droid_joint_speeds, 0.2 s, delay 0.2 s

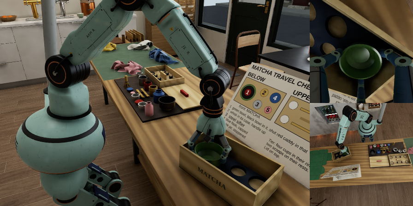R joints 45 35 98 10 40 -160, 348 -373 63, 1 0 -100, -30 96 0, 92, tips 0 -57 147, 46 25 147, -47 26 147. Torso joints 255. Base. Camera -55 -878 583, 34 82 -47, 92 -39 -2

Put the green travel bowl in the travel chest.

[0.00, 0.00, 0.00, 0.00, 0.00, 0.00, 0.23, 0.000, -0.027, 0.000, 0.033, 0.020, 0.000, -0.023, 0.019, 0.000, 0.000, 0.000, 0.000, 0.00]
